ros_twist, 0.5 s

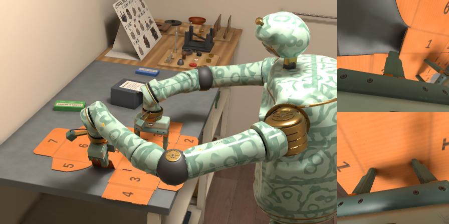R 512 -20 875, 0 -1 -100, 100 1 0, 84. L 611 174 915, 1 -40 -92, 0 -92 40, 0. Base. Camera 146 1577 1781, 17 -89 -42, -97 -22 5

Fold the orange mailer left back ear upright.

right_twist: {linear: {x: 0.000, y: 0.000, z: 0.000}, angular: {x: 0.00, y: 0.00, z: 0.00}}
right_gripper: {position: 0.084}
left_twist: {linear: {x: 0.002, y: -0.156, z: -0.009}, angular: {x: -0.01, y: 0.01, z: 0.00}}
left_gripper: {position: 0.000}
cmd_vel: {linear: {x: 0.000, y: 0.000}, angular: {z: 0.000}}
